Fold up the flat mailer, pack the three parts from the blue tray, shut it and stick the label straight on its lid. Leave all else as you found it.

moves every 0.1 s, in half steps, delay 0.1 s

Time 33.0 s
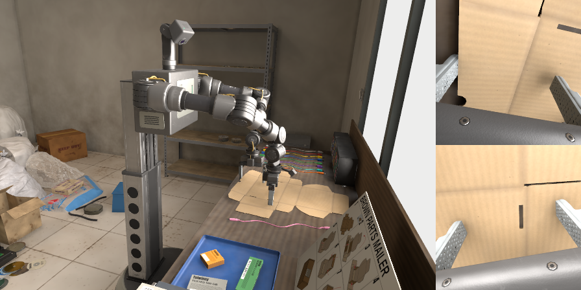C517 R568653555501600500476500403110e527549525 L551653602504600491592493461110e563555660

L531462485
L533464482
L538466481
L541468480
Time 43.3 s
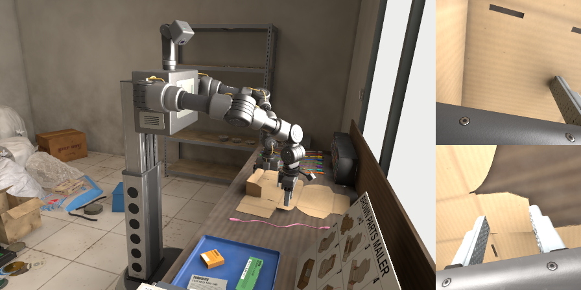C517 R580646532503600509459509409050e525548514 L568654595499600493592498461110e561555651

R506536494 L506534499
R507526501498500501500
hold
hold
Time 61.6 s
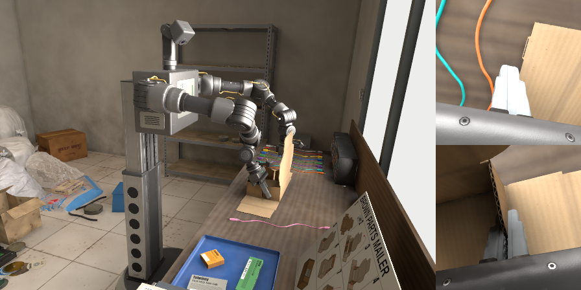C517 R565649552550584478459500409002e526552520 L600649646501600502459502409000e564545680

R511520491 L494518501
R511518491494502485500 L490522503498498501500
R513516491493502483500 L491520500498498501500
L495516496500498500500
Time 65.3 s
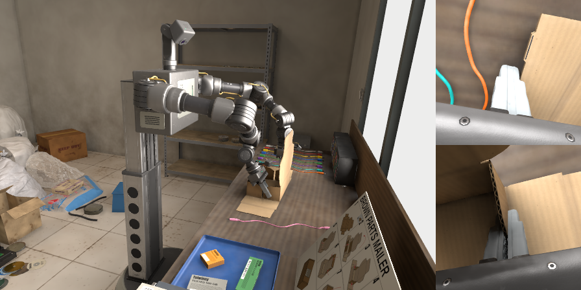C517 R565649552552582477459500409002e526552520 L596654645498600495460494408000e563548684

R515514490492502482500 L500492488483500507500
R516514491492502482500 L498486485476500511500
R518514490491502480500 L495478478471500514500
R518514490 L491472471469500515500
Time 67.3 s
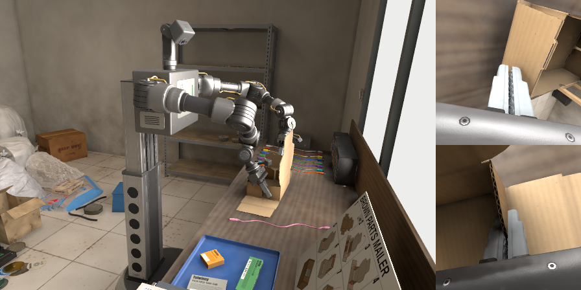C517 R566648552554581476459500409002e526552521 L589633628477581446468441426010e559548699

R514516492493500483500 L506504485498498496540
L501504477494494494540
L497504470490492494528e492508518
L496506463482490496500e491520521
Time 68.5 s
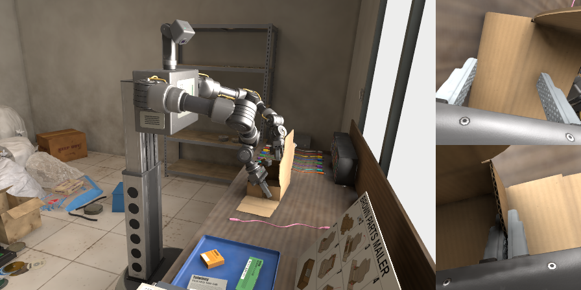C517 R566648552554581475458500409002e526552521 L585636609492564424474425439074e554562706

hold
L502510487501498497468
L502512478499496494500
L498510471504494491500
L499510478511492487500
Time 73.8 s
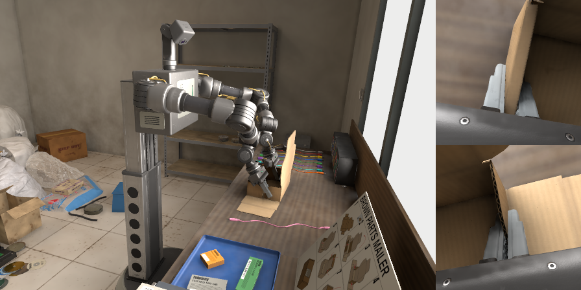C517 R566649552554581476459500409002e526552521 L585650606538591484460500408009e563557671

L499540498497502495500
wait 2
L497538499
R510514492
hold
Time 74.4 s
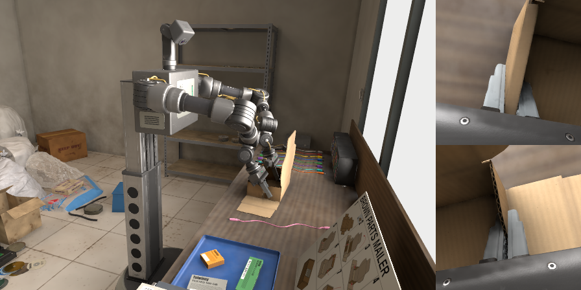C517 R566649552554581476459500409002e526553521 L586651606538591483460500408009e563557672

L497538499
L497540499497502495500
L497542499495502491500
L497546499494502489500
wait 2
L497546499496502489500
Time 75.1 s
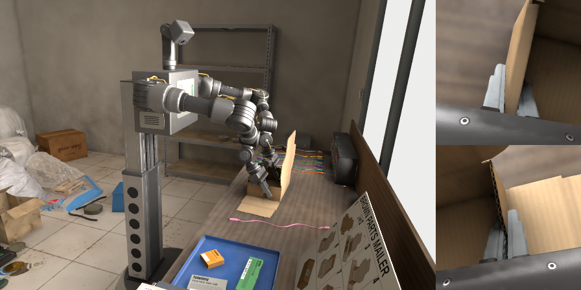C517 R566649552554581476459500409002e526553521 L586651606538591483460500408009e563558672

hold
hold
R509510495496500493500 L497522499498502497500
R508508498500500500500 L497502499500502500500
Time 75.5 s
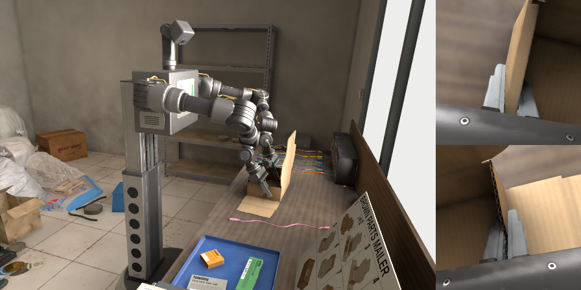C517 R566649552554581476459500409002e526553521 L586651606538591483460500408009e563558672

L499498498499502498500
R505508497501500497500 L501496497
hold
hold
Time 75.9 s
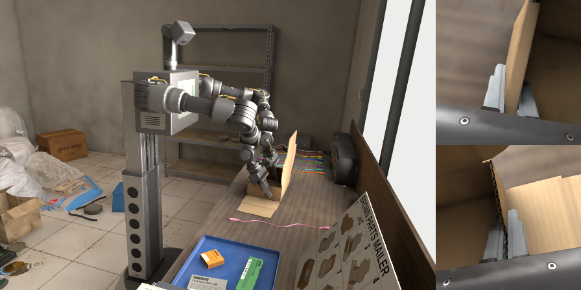C517 R566648552553582477459501409002e526552520 L585651606536592485460500408009e563557671

hold
hold
L501516497494504494500
L501530497495504491500
L501528497
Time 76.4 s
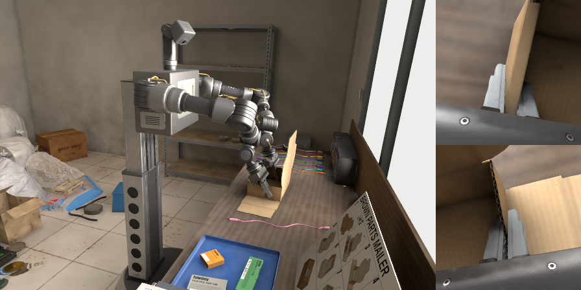C517 R566648552553582476459500409002e526552520 L585651606536592484460500408009e563557672

L499530498496502493500
hold
hold
L500536500494502489500e495522507
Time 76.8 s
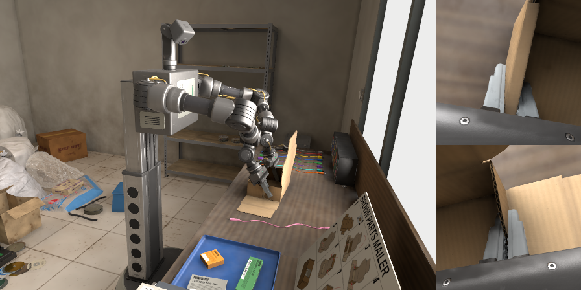C517 R566648552552582477459500409002e526552520 L585651606537592484460500408009e563558672

L500542500495502487500
hold
hold
hold
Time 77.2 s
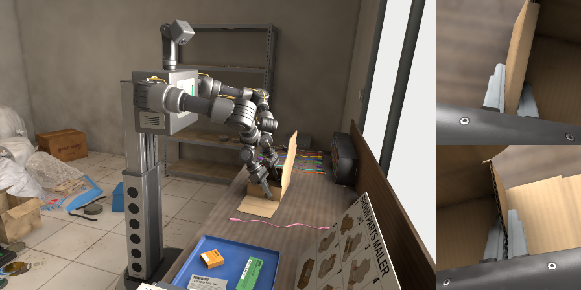C517 R566648552552582477459500409002e526552520 L585651606538591484460500408009e563557671

R504506500501500502538 L499532498
R503502501503498505500 L499526498
R503494510508498510500 L499524498
R507482521515498510500
R512478539519498501500 L500524500494502489500
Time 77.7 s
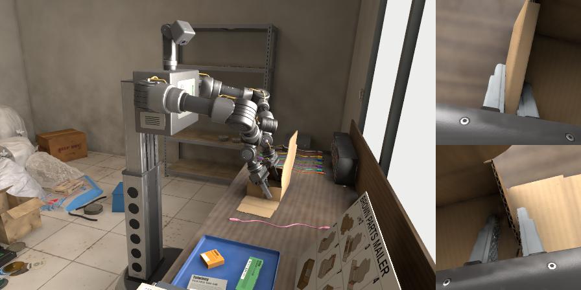C517 R566648552549585479459501409030e526551519 L585651606538591484460500408009e563557671

R521480550522498490500
R534488554525500484500e496502493
R548492546522502481500e499506494
R554496532513502486500
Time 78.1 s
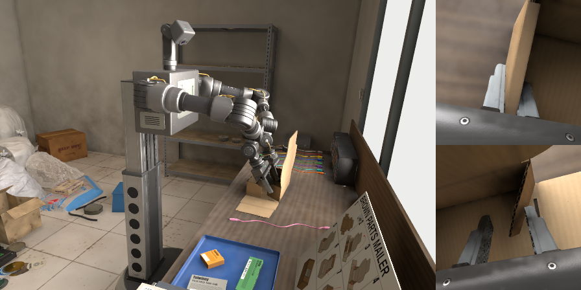C517 R570644561553584492461517410040e525549516 L585651606538591483459500409009e563557671

R547500519504500491500
R530502509
hold
hold
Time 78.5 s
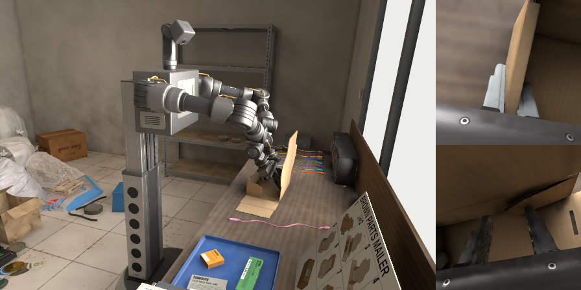C517 R579643566559581496461524411040e525551518 L585651606538591483459500409009e563557671

hold
hold
hold
R500500500
R498498501
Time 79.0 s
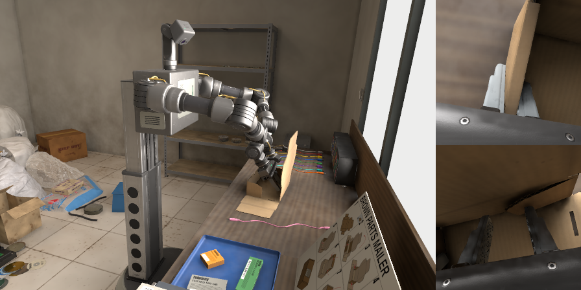C517 R579643566559581496462524411040e525551518 L585651606538591483459500409009e563557671

hold
hold
R488480502499500507460
R470456503499498514500
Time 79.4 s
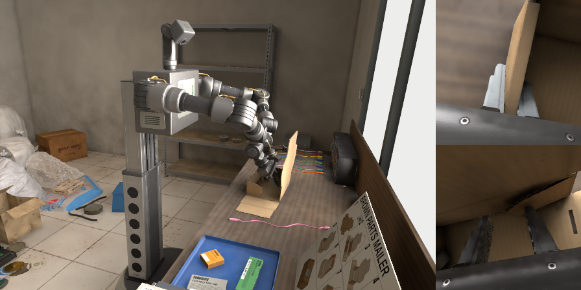C517 R578642566559581496461524411040e525551518 L585651606538591483459500409009e563557671

R454440491497496520500
R443442475496496525500
R442462445497496527500
R447486420498498529500e477464433
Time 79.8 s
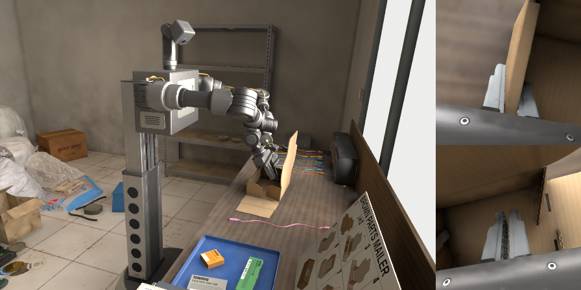C517 R568631563547588496461517410000e525541514 L585651606537591483459500409009e563557671

R448502405498498529500e467474424
R448504403498498526500e461478421
R448504405497498524500
R453502407497498524500
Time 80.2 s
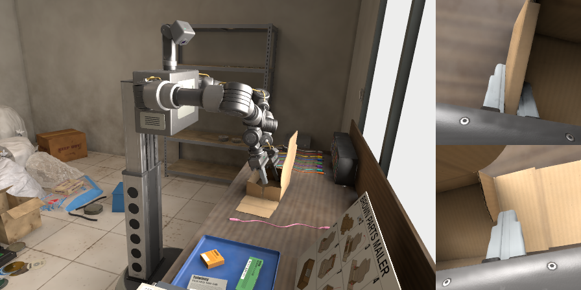C517 R556630544530595496460509409000e518535499 L585651606537591483459500409009e563557672

R450510406498498526500
R453518407498498526500
R460536415501500527500
R467554427506500527500
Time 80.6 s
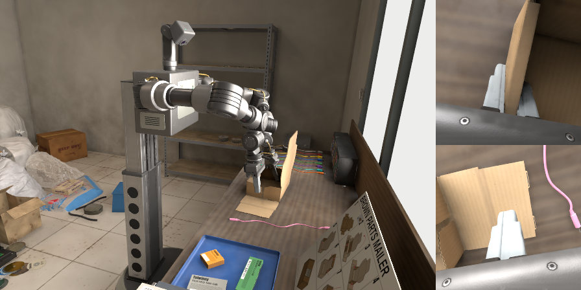C517 R546632525513599495460501408000e509534485 L585651606537591483459500409009e563557672

R478562448505500522500
R488560470503500514500e499534498
R497554490e507532508
R502544499e508526510
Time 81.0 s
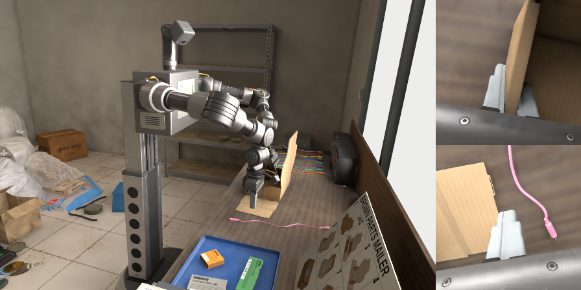C517 R541645515499600499460498408000e506541481 L585651606537591483459500409009e563557672

R503528501500500500500
hold
hold
hold
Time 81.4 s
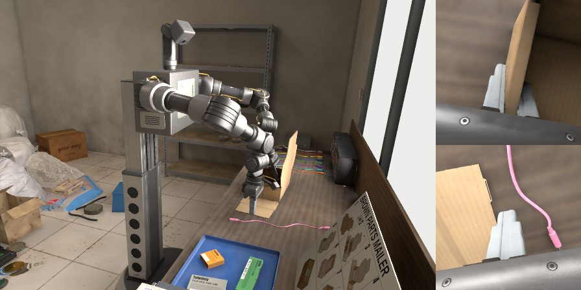C517 R541649515499600499460498408000e506544482 L585651606537591483459500409009e563557671

hold
hold
R504500503
hold
hold
R503500501
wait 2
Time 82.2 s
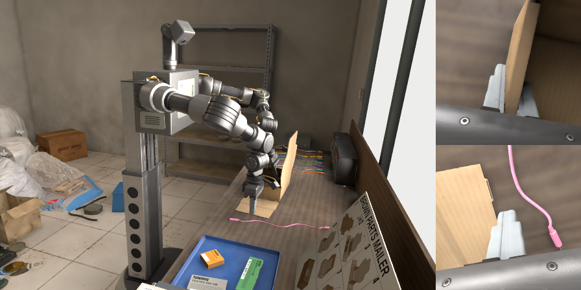C517 R541649515499600499460498408000e507544482 L585651606537591483459500409009e563557671

R499510503500502500500
R497520504
R497524506500502500500
R499520507
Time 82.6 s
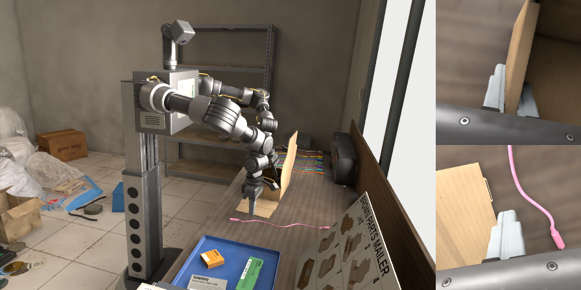C517 R541651516499600499460499409000e507545482 L585651606537591483459500409009e563557671

R501516506
R504510507 L501524502
R504506507
R505504509
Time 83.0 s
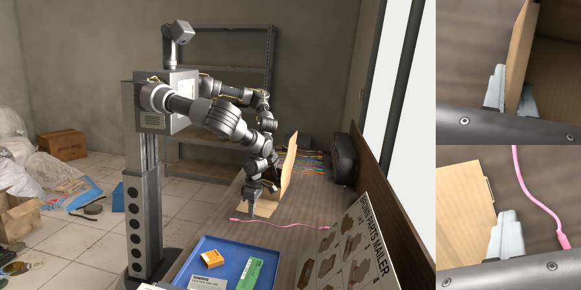C517 R541654517499600499459498409000e507548483 L585651606537591483459500409009e563557671

R505504509
R506504511500500500500
R507500508
R507496508
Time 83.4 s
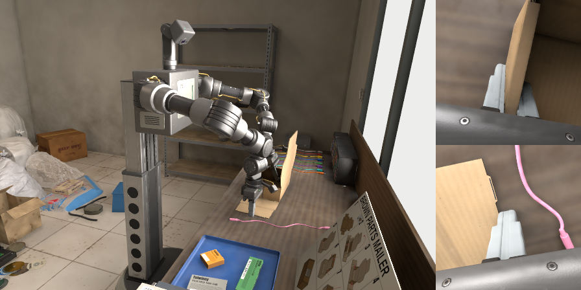C517 R541654518499600498459498409000e508548484 L585651606537591483459500409009e563557671

R505490509
R505484509
R506478510
R508474514
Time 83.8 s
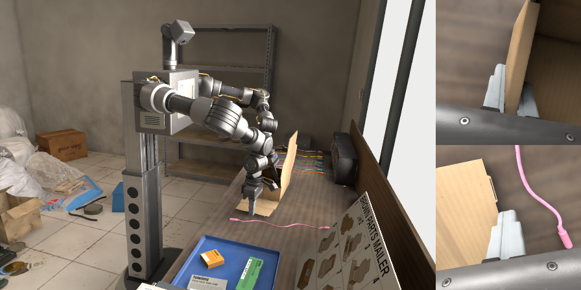C517 R541652518499600498459497409000e508547484 L585651606537591483459500409009e563557671

R510472517
R512470521
R514468525
R514468529
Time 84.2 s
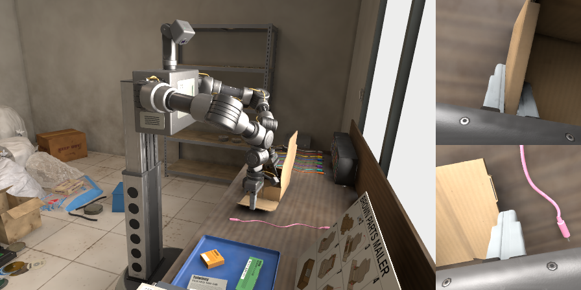C517 R542646520499600497459497409000e509543484 L585651606537591484459500409009e563557671

R514474529
R512482525
R502492504508500498500
R493502479511500496500
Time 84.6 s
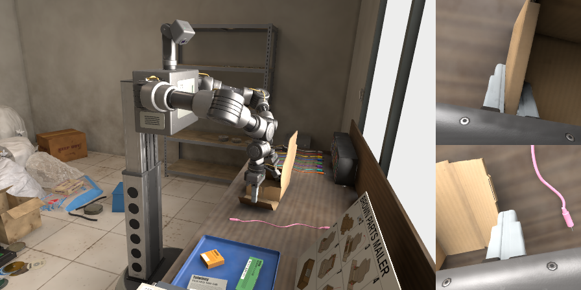C517 R543640523499600498459498409000e510540486 L585651606537591483459500409009e563557671

R485520465511500496500
R485534465
R491544475504500498500e484522484
R497548486 L501524502
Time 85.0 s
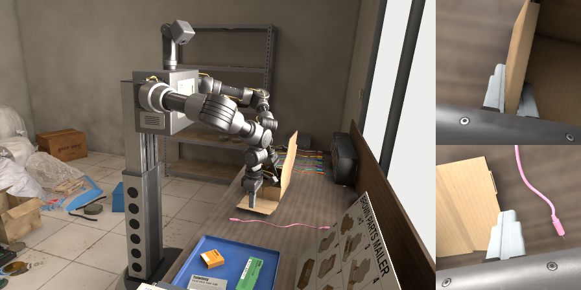C517 R540645517502600504459505409000e504542478 L585651606537591483459500409009e563557672

R500544496
R502538499
R504522500
hold
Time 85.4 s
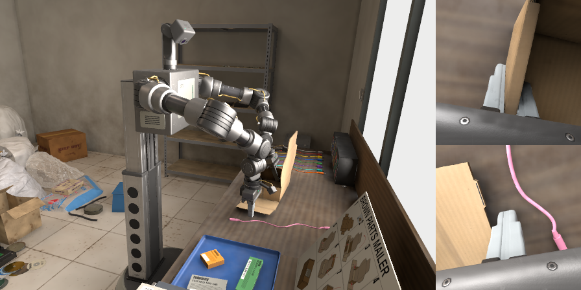C517 R540653516502600505459505409000e503548478 L585651606537591483459500409009e563557671

hold
R506500511
R508502518
R508500518504502500500
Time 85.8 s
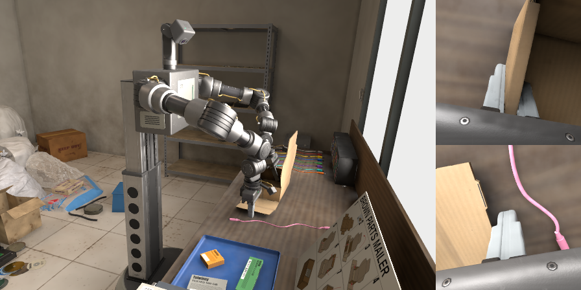C517 R540654517502600505459505409000e503548479 L585651606537591483459500409009e563557671

R507498512508502498500
R508490510517500493500
R509482513524500489500
R512474521527500487500
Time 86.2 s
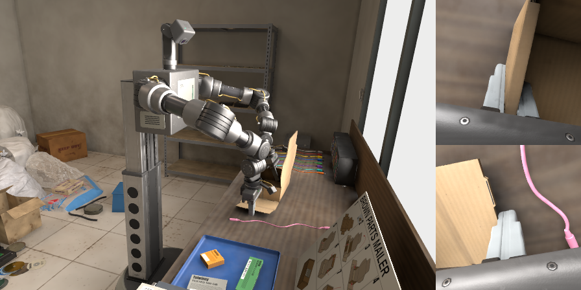C517 R541652519506599513459514410000e502549477 L585651606537591483459500409009e563557671

R513470527529500486500
R516472532530500488500
R517478534530500488500
R517484534524500489500
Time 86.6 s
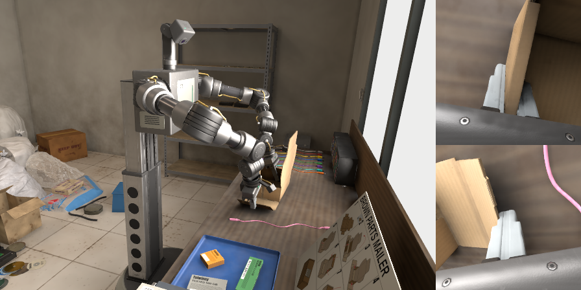C517 R543646524514594532461535415000e493549469 L585651606537591484459500409009e563557671

R516484530520500491500
R515472531520500491500
R515458531520500491500
R518452536518500492500
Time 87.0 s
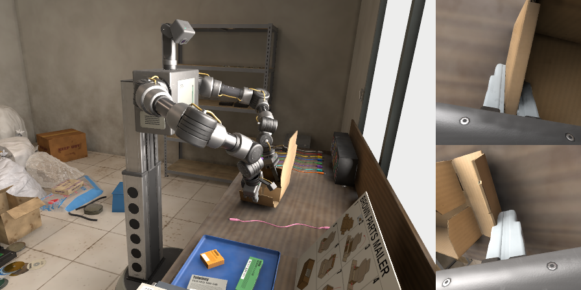C517 R546641530521586546464551422000e488551466 L585651606537591483459500409009e563557671

R520456539515500494500e502490499
R515472528510500497500
R509490513
hold
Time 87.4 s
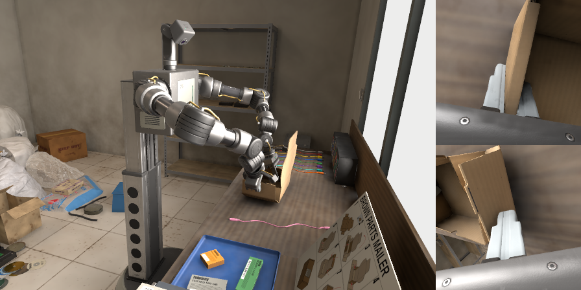C517 R549633536524581553466559426000e487550465 L585651606537591483459500409009e563557671

hold
hold
R503504501500500500540
R505504502499500498540
R507502505498500496540
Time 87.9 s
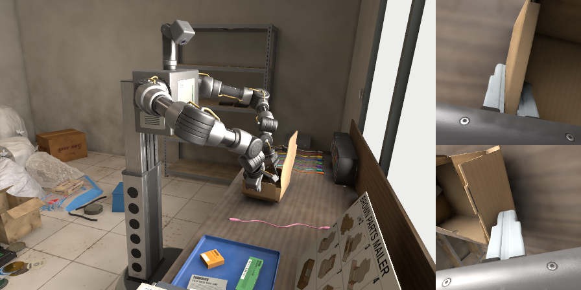C517 R549633536524581554466559427000e487550465 L585651606537591483459500409009e563557671

R511500512498504496540
R515502519501506493540
R519502526503506489539
R525506532510508485500
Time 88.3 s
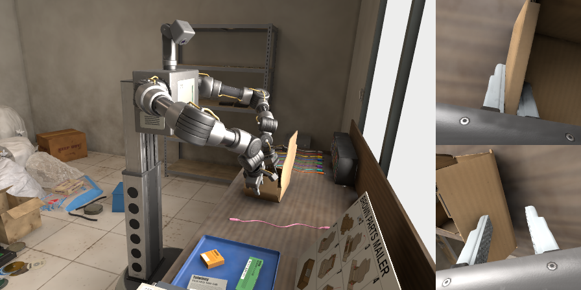C517 R550633538528580553467560427049e487551465 L585651606537591484459500409009e563557671

R528508537514510481500
R528512539514512481500
R529512541512512484500
R529516541508512486500
